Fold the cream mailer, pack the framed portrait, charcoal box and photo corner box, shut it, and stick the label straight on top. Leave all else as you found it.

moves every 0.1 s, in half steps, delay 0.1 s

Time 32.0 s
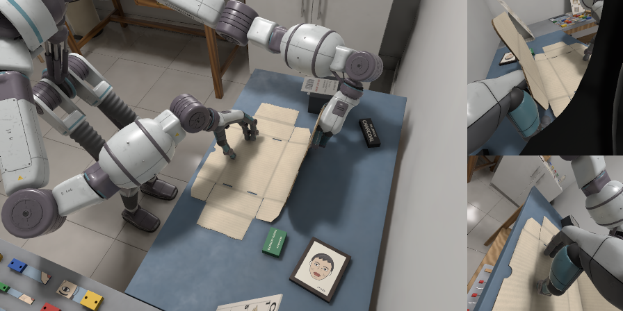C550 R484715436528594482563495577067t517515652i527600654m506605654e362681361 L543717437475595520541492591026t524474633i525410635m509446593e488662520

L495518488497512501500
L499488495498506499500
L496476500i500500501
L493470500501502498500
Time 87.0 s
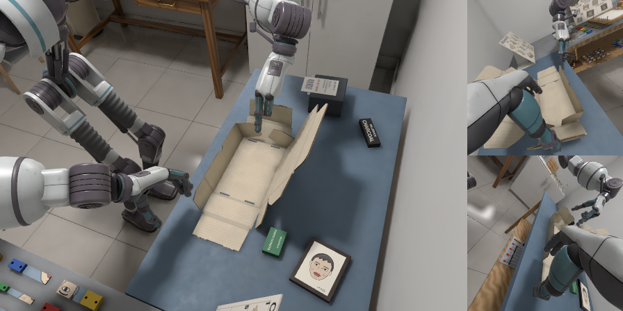C550 R437701375530594484556496582089t521504653i530613654m506613654e301622345 L504683439488599503528500596085t522514652i521371653m509446593e496654568

Rt500499500i499500500
Rt500496501i498504501m500485497
Rt500490500i495510500m501458479
Rt500487499i493513498m502449457
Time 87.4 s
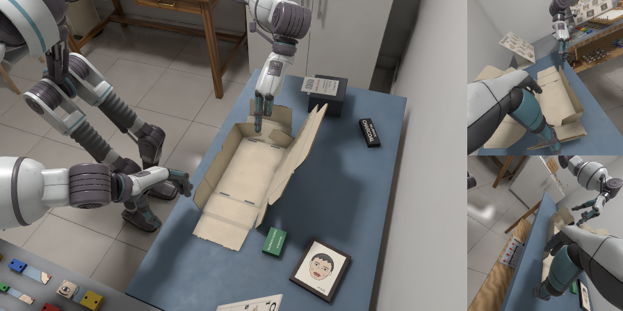C550 R437701375530594484556496582089t521502653i529615655m506608653e301622345 L504683439488599503528500596085t521514651i521371653m509446593e496654568

Rt500488498i494510498m502465451
Ri497506499m502485468
hold
Rm500498492
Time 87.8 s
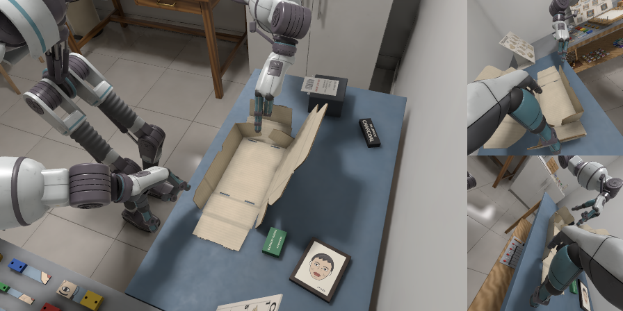C550 R437701375530594484556496582085t521488652i522629653m508556601e301622345 L504683439488599503528500596085t521514652i521371653m509446593e496654568

Rm500499494
hold
hold
hold
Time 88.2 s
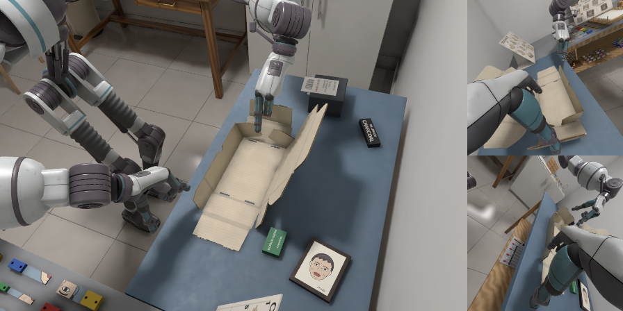C550 R437701375530594484556496582084t521487651i522627654m508554593e301622345 L504683439488599503528500596085t521514652i521371653m509446593e496654568

hold
R503506502t500508502i499498501 L495500488t500495502i500501501
R504510505t500511502i499495501 L492500474t500491502i500504502
R506514506t500513501i499492501 L490500466t500489501i500507502
R505514503t500506500i500491500 L490500466t500489500i500510501
R505512503t500504500i500495500 L491500469i500510500
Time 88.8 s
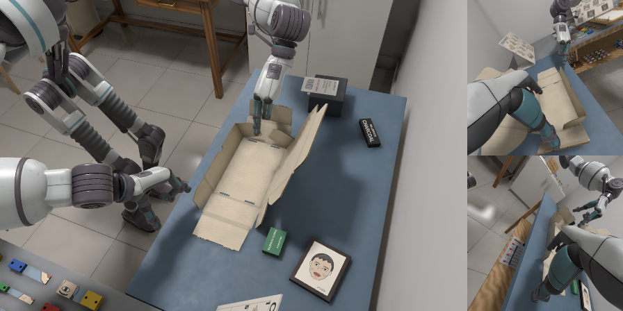C550 R438703375530594484556496582070t521497653i521622655m508554593e302624345 L503683435488599503528500596075t522506653i521375654m509446593e496654564

R505512503t500503500i500496500 L490500471i500509499
R506512506t500504500m500500499 L490502473t500498498i500508499
R506512506501500498500t500510501i500491501m500500497 L490506473t500495500i500509500
R504512505t500501500i500498500m500501500 L494510475t500491500
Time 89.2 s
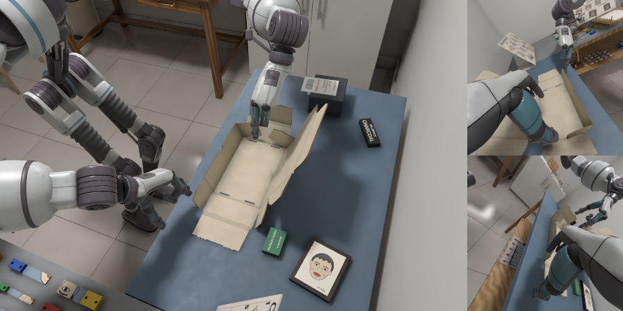C550 R439705376530594484556496582062t521502653i521615655m508554593e303627345 L501683429488599503528500596060t522497653i521389654m509446593e496654558

R505512503m500500501 L497516477t500490500i500506500
L497532477t500496500i500506500e498508485
L498552476t500496500i500504500
L504576481i500503500
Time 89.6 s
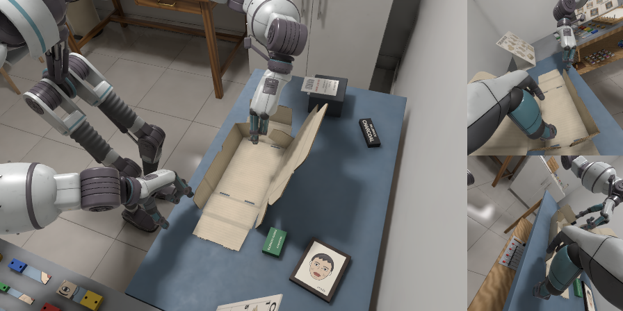C550 R440708377531594485556495582059t521504653i521612655m508554593e304629345 L500687424488599503528500596046t522488653i521398654m509446593e496656554

L509592489t500490500i501509500m500500498
L513592494t500499500i500500501m500500501
L515580495t500501500i500497500m500500501
L515566495e489522496
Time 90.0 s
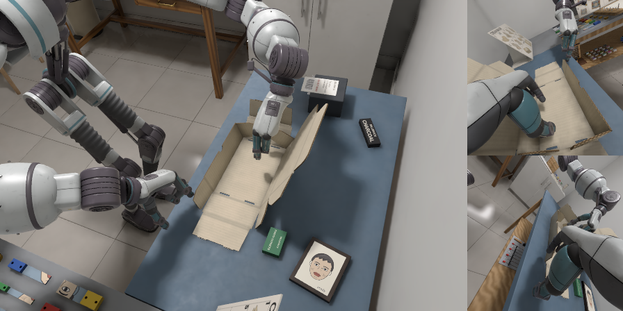C550 R440707377531594485556495582059t521504653i521613655m508554593e304629345 L501704421487599504528500596036t522482653i522404655m509446592e493663552

L512558495e493516496
L508540495
L501530498
L500512500
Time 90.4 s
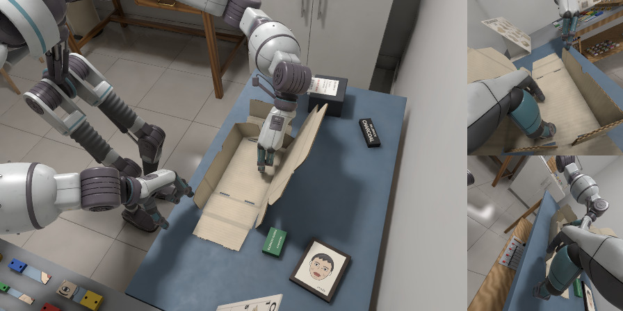C550 R440708377531594485556495582059t521504653i521613655m508554593e304630345 L503716421487599504528500596042t522485653i522399654m509446593e491667550

Lt499499500i499500500
hold
Lt499499500
hold
hold
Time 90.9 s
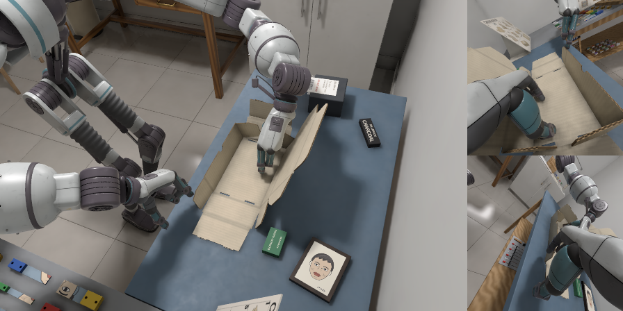C550 R440707377531594485556495582059t521504653i521613655m508554593e304629345 L503716420488599503528500596042t522485653i521400654m509446593e491667550

Lt499498500
R503502499
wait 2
Li499499501
hold
Lt499497500
L500516500
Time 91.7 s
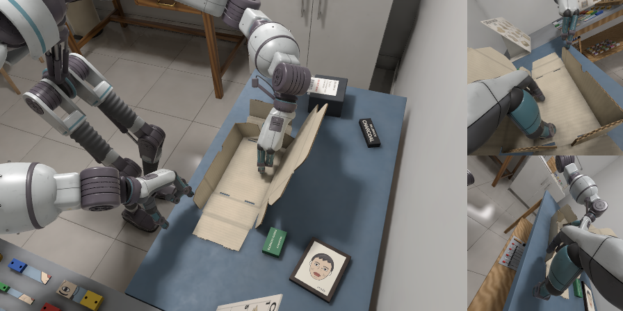C550 R440707377531594485556495582059t521504653i521613655m508554593e304630345 L503716420488599503528501596042t521485653i521400655m509446593e491667550

L501522498
L501528498
L502534501
L502538501i499498499
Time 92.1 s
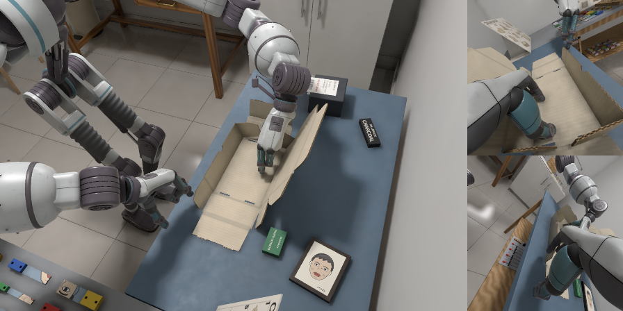C550 R440707377531594485556495582059t521504653i521613655m508554593e304630345 L503716420488599502528501596042t521485653i521401655m509446593e491668550

R505504496 L502540501
hold
L502540501t499496500
Li499498500
Lt499495500i499497501
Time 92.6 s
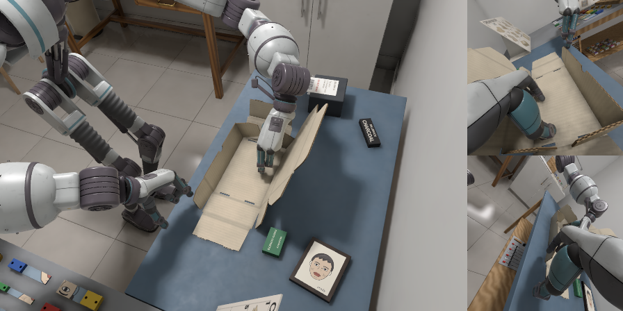C550 R440707377531594485556495582059t521504653i521613655m508554593e304630345 L503716420489599503528500596042t522486653i522400654m509446593e491668550

hold
R506506497
R511528493 L502544501t498494500
R522550487
R538546476501500503500e532552500
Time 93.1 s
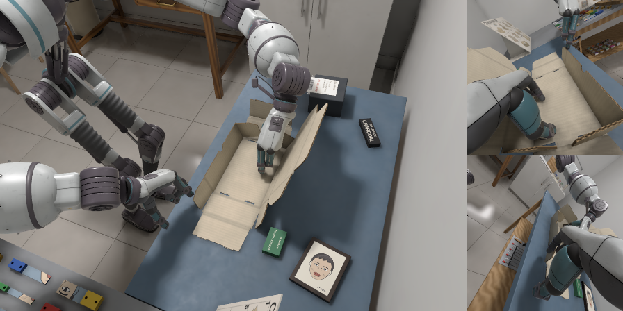C550 R440709377531594484556495582059t521504653i521613655m508554593e305631345 L503716420489599502528501596042t522486653i522400655m509446593e491668550

R554524467503500506500e547556500 L502544501
R566506467504500509500 Lt499494500i499496500
R572500477506500513500
R572496492506500517500 Lt500493500
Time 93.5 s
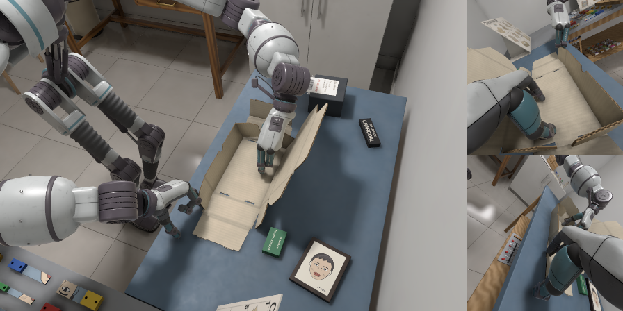C550 R449714372528595486556495583059t521504653i521612655m509554593e313643345 L503716420489599502528501596042t522486653i522400655m509446593e491667550

R576494505506502522500
R570492523505502526500
R562492537504502528500 Lt501493501
R550496548504502525500 Li498496501
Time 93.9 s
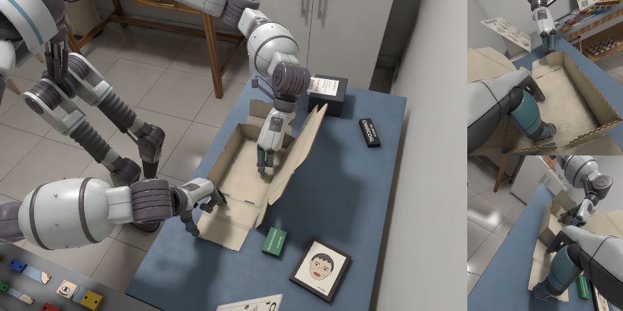C550 R462713374514599491557499582059t521504653i522612655m509554593e332655346 L503716420489599503528501596042t522485653i522400654m509446593e491667550

R539500556502502520500i499501499
R523506555501500517500i500502499e553512506 Lt501493500
R511506548501500514500i500502500 Lt502493500i498495500
R502506540500500512500
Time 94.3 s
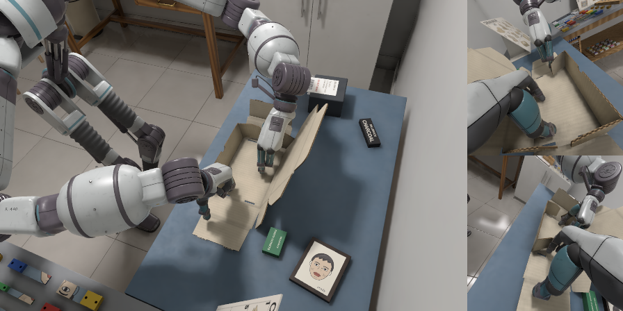C550 R468712385499600493557506582059t521504653i521613654m509554593e347660348 L503716420489599503528501596041t522485654i522400655m509446593e491667550

R497506536501500510500
R498506520
Lt502494500
Ri501500500
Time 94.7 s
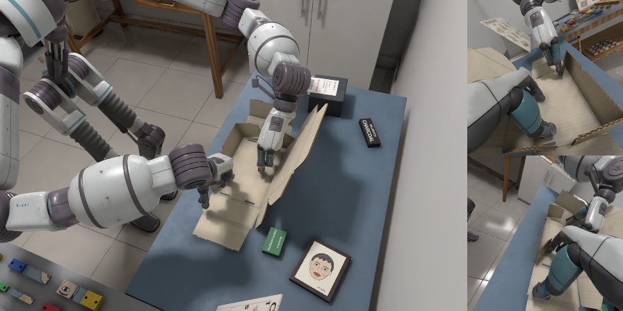C550 R467712393493599493556510582060t521504653i521614655m509554593e351661349 L503716420489599503528501596041t522485654i522400655m509446593e491667550

Lt503494499
Li497495499
hold
Ri500499500
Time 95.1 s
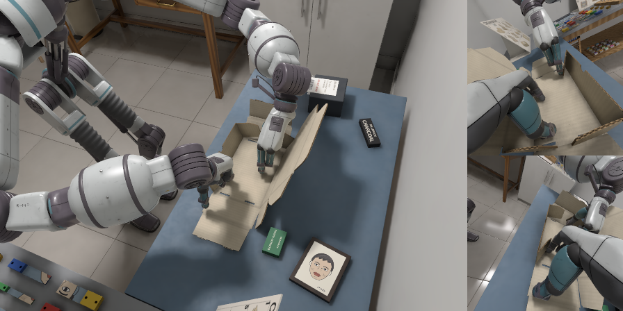C550 R467712393493599493556510582060t521504653i521613655m509554593e351661349 L504716420489599503529501596042t523485653i522400655m509446593e491668550

R505504496 Li497496500
hold
Lt503493501
hold
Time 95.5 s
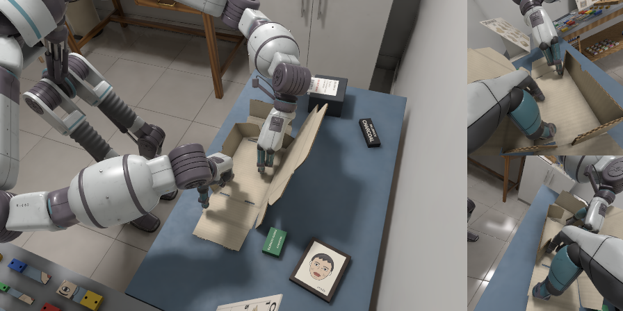C550 R467712393493600493556510582060t521504653i521613655m509554593e351661349 L503716420489599503529501596042t522485653i521399654m509446593e491668550

hold
hold
R506506494 Li497496501
R510504476500500496500
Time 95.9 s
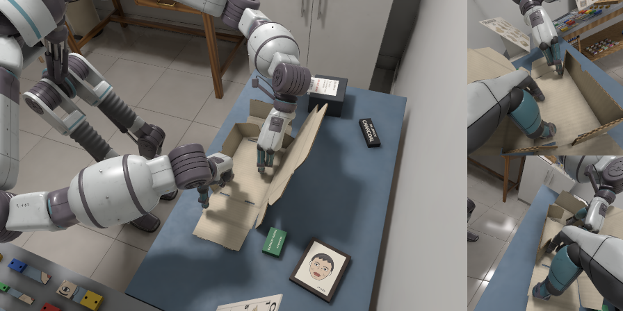C550 R467712393493600493556510582060t521504653i521613655m509554593e351661349 L503716420489599503529500596042t522485653i521399654m509446593e491667549

R511502453499500490500
R498500436499500483500
R482500432498500480500
R469500431497500477500
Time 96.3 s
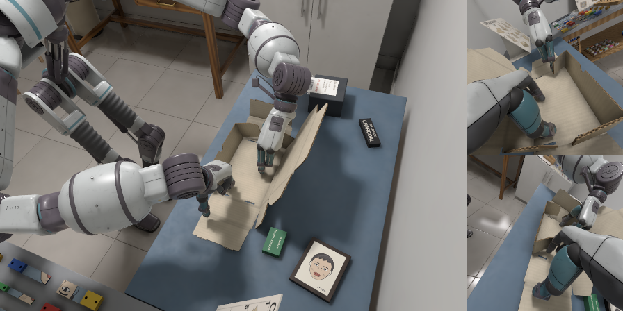C550 R467711384501600492557506582059t521504653i521613655m509554593e347660348 L503716420488599503529501596041t522485653i521400655m509446593e491668550

R466498436497498477500
R477500456498498485500
Li498495499
hold
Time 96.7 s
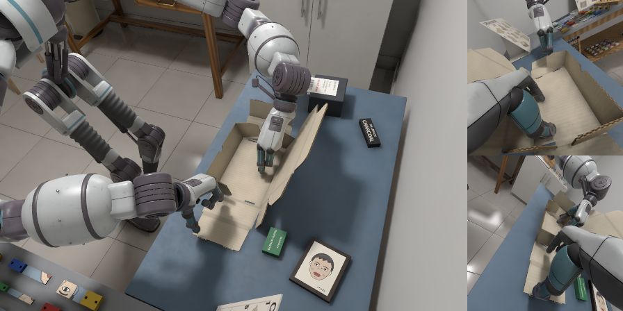C550 R461710374515598490556500583059t521504653i521613655m509554593e331655346 L503716420489599503529501596041t522485654i521400655m509446593e491668550

hold
hold
Li498497500
R505506496
R506510494
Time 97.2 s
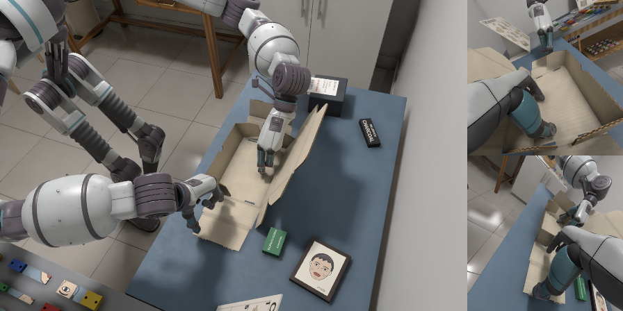C550 R461710374514598490557500582059t521504653i521613655m509554593e331654346 L504716420489599503529500596042t523485653i521399654m509446593e491667549

R508512495
Li498498501
hold
Li499498501
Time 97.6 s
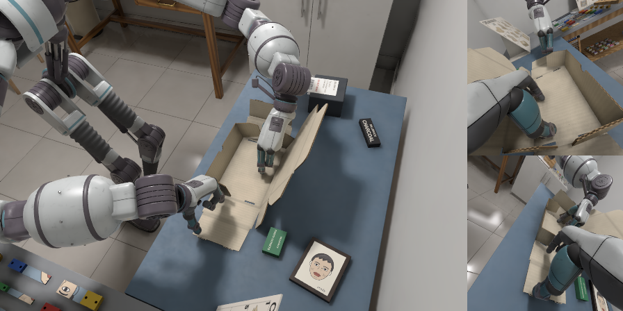C550 R462711373514598490557500583059t521504653i521613655m509554593e332655346 L504716420489599503529500596042t523485654i521399655m509446593e491667549

Lt503493499
R507500492502502504500
R515486479507512511500
R525470466509522519500
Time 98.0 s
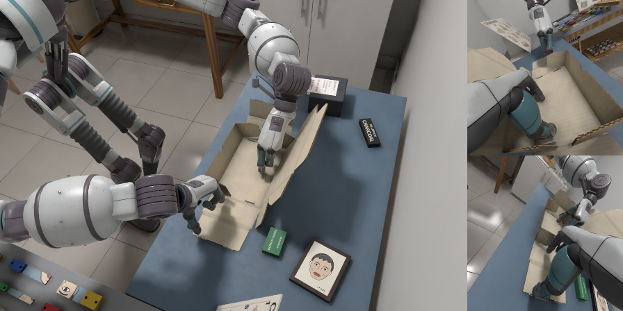C550 R462710373513599491558500582059t521504653i521613655m509554593e332655346 L504716420489599502529501596042t523485653i521399655m509446593e491668550

R531464460512526523500 Lt503493500
R531464460513526526500e551490496
R532466458513526526500 Li498498500
R534466458511524525500
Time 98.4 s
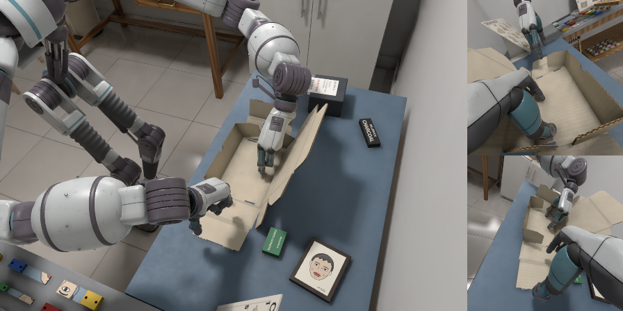C550 R466702366496600499571504571059t521504653i521613655m509554593e340654345 L504716420488599502529501596042t523485653i522399655m509446593e491668550

R546476458511520521500
R560484454508514514500
R574496453 Lt503492501
R584508457 Li498499499
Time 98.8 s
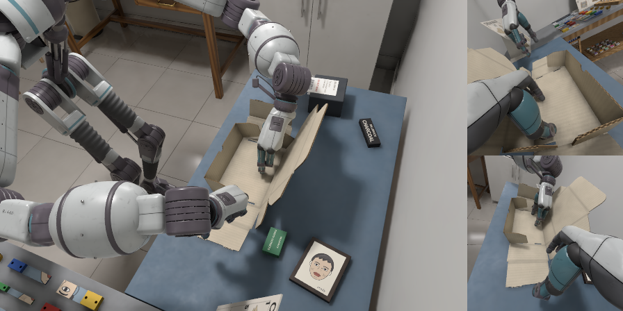C550 R475696358484598507578509562059t521504653i521613655m509554593e354654346 L504716420489599502529501596042t523485653i521399655m509446593e491668550

R585522462499500502500
R576538470e576504521
R551564488 Li499499500
R525582505497500498500
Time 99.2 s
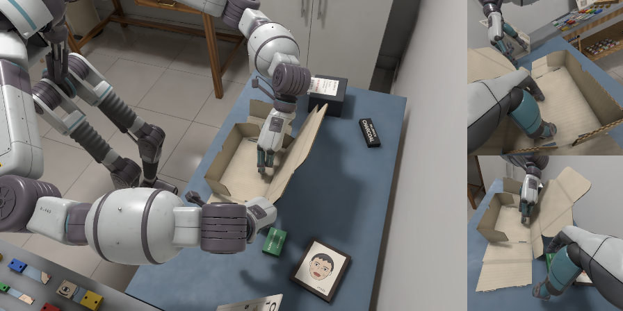C550 R490700352482598508578509561059t521504653i521613655m509554593e372655350 L503716420489599504529500596042t523485654i521399654m509446593e491667549

R494580515
R471558518498498496500
R451532520498496492500 Li499500501
R442514524495494488500
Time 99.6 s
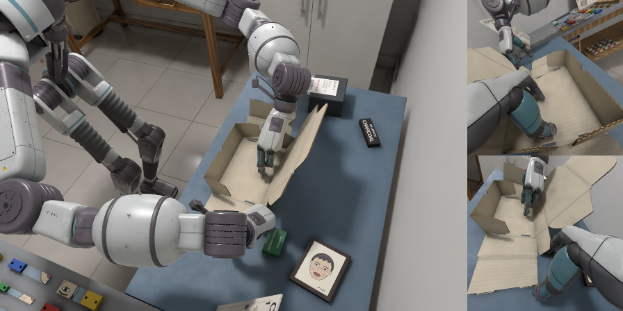C550 R487713355484599506578509562059t521504653i521613655m509554593e370660352 L504716420489599504529500596042t523485654i521399654m509446593e491667549

R446504533493490484500e412494480
R457502542492486482500
R474504545490480478500
R486504543488478477500
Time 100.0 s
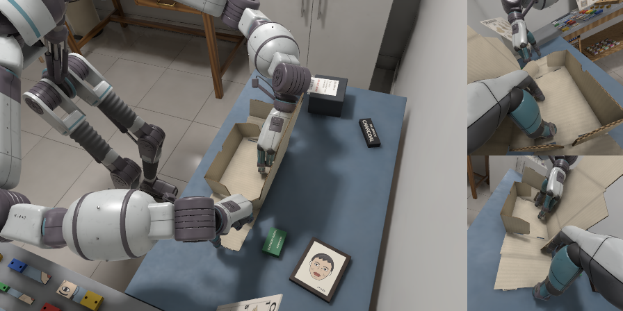C550 R477713363496600499574503567059t521504653i521613655m509554593e353660349 L504716420489599503529500596042t523485654i521399655m509446593e491667550

R500504539485476475500
R508502537484478476500i500501500
R519504542482478480500 Li498500500
R529504545481478482500 Lt503491499
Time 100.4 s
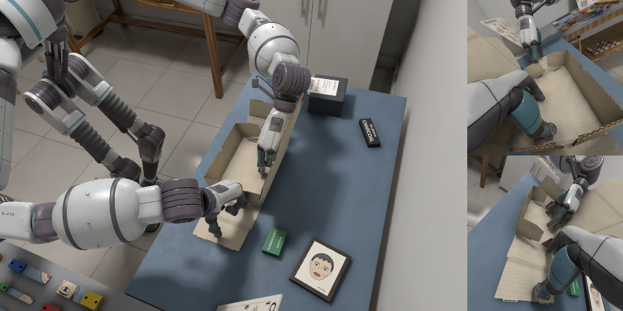C550 R477712371514598488563500578060t521504653i521613655m509554593e345661348 L504716420489599503528500596042t523485654i521399655m509446593e491667550

R538508546481480484500
R542508539485484486500
R544508528487488490500
R538508518488490493500 Lt503491500i499500501
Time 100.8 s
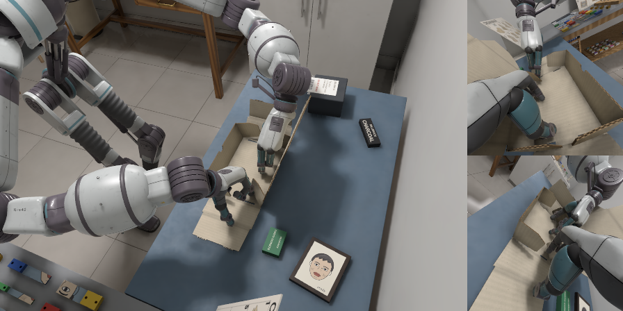C550 R484712379527594479553504585059t521504653i521612655m509554593e348664350 L504716420489599503529501596042t523485653i521399654m509446593e491668550

R525508508493494496500
hold
Li499500500
Ri500501500
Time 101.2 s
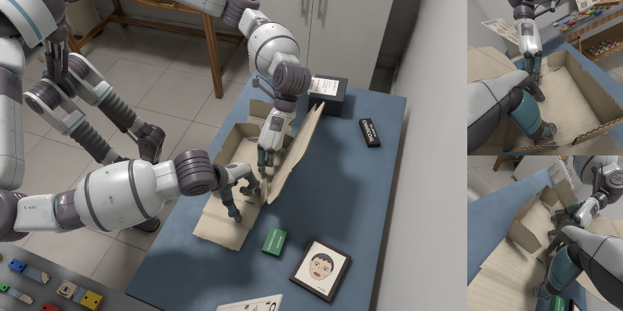C550 R488712382530592476550507586059t521504653i521612655m509554593e352665351 L504716420488599502529501596042t523485653i521399655m509446593e491668550

R505506496500500500500
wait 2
Ri500501500
hold
Li499501500
hold
Lt503490501
hold
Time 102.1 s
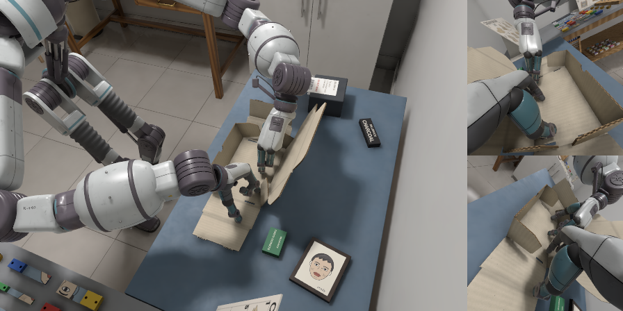C550 R488712381531592475550506587060t521504653i522613655m509554593e352665351 L504716420489599502528501596042t523485653i521399655m509446593e491668550

Li498501500
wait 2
Lt503490499
Ri500500499
hold
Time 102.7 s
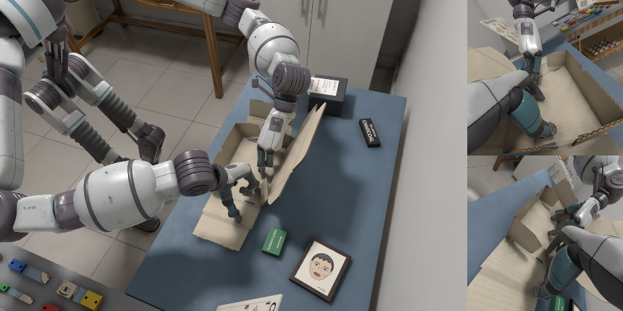C550 R488712381531592475550506587060t521504653i522613655m509554593e352665351 L503716420489599503529500596042t523485654i521399655m509446593e491667549

R500506496502500501500
R486504485507506504500 Li499502500
R471502474513512510500
R468500465517516515500e477478488
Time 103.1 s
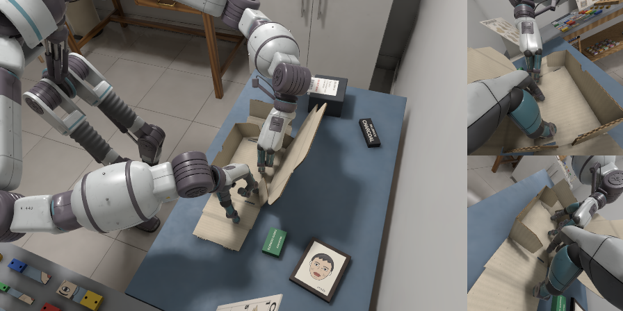C550 R486712380529593477552505585060t521504653i522613654m509554593e351665351 L504716420489599503529500596042t523485653i521399655m509446593e491667550

R475500460518516517500i499500501
R484500456519518518500
R487502455519518518500
R488500453517518519500i500499500
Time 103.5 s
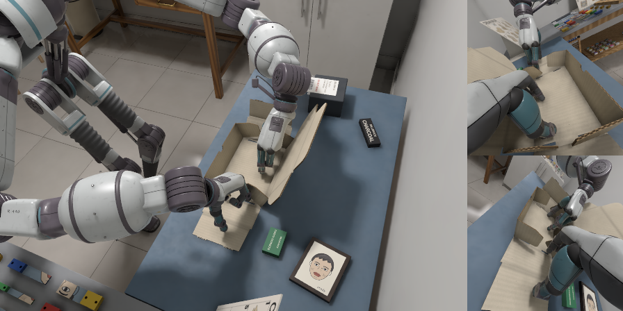C550 R479711373516598487561501579060t521504653i521613655m509554593e347661349 L504716420489599503529500596042t523485653i521399655m509446593e491667550

R489498456515516518500
R494502471510512511500
R501506487
R505508496501500503500 Li499502500
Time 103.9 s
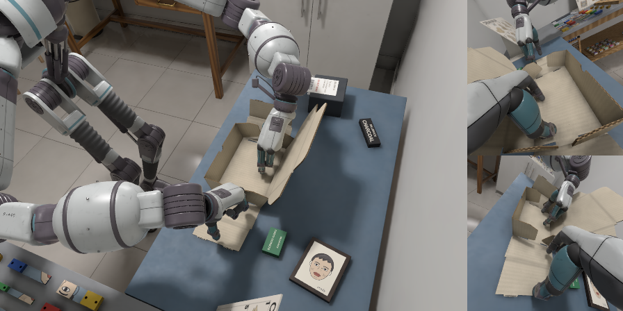C550 R476710367506600495569500573059t521504653i521612655m509554593e347660348 L504716420489599503529500596042t523485653i521399655m509446593e491667550

Li500502500
hold
R504506498500500500500
R501492498502502501500t500496500i500504500 Lt503490499i499503500
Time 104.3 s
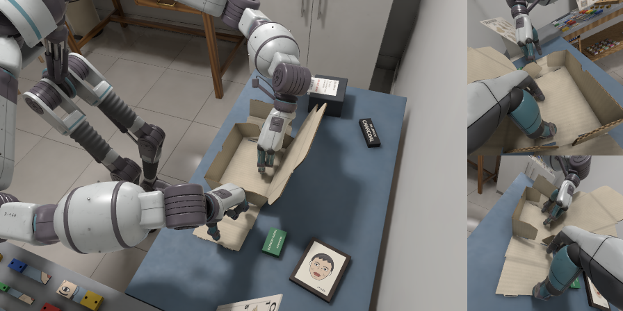C550 R476710367505600495568501573059t521504653i521612655m509554593e347660348 L504716420489599503528500596042t523485653i522399654m509446593e491667549

R498468499504508500500t500493500i500507500
R498458499509516501500t500490500i500510500
R498470499514524504500t501490499i501509499
R498488499519530504500t501490499i501509498 Lt503489500
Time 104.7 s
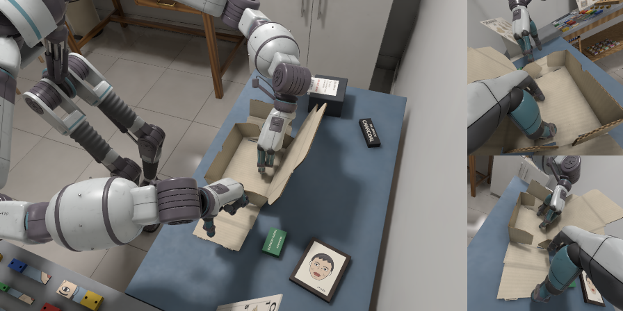C550 R475704367505600498574498568074t521494653i521623655m509554593e345658347 L504716420489599503528501596042t523485653i521399654m509446593e491667550

R497496501520534502500
R496498502520536502500t500496499e464488495 L499544502
R495496501520536502500 Li499503501
R495496501520534502500
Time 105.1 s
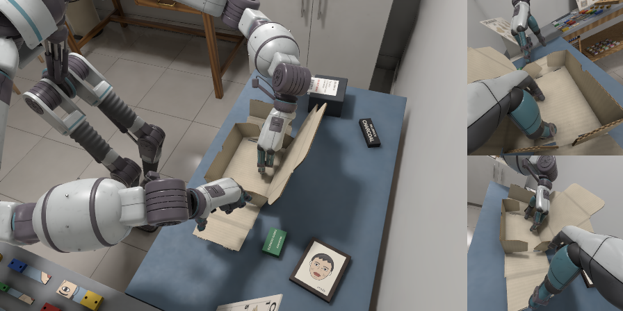C550 R474701369503599511588492547085t522486652i522629653m509554593e340656346 L504716420489599503529500596042t523485653i521399654m509446593e491667550

R495496501520534502500 L499546502
R495498501519534504500 Lt503489500i499503500
R495498501519534504500
R495498501520534502500 Lt503488500
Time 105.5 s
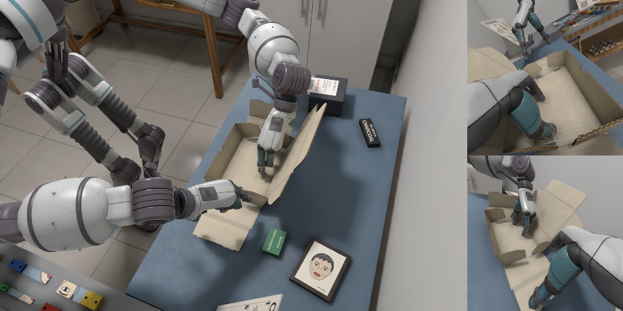C550 R472699370505597523597489524085t522486652i522630653m509554593e333654346 L504716420489599502528501596042t523485653i521400655m509446593e491668550

R496498500520534502500
R496500500520534502500
R497502501520534502500
R497504501521534503500
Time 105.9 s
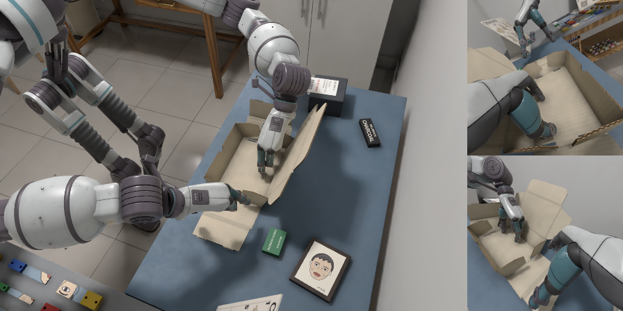C550 R470698372511593534599489498086t522486652i522630653m509554593e326651345 L504716420489599503528501596042t523485653i521400655m509446593e491667550

R500504500521534503500
R500506500519534504500
R501508498520532502500e479486499
R504514500523522500500e484492500
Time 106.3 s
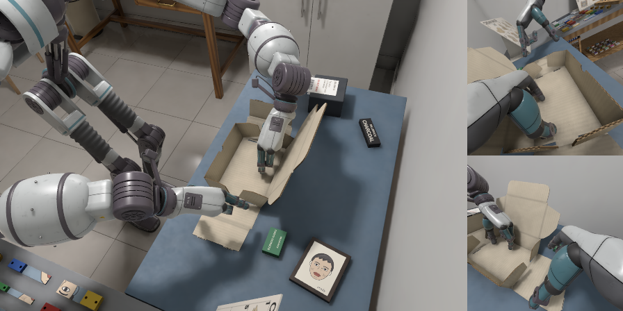C550 R469697373518588543596493474086t522486652i522630653m509554593e321649345 L504716420489599503528501596042t523485653i521400655m509446593e491667550

R510524499531508495500
R518536497536498491500
R527544493538494487500 Lt504488499
R533552492538492487500
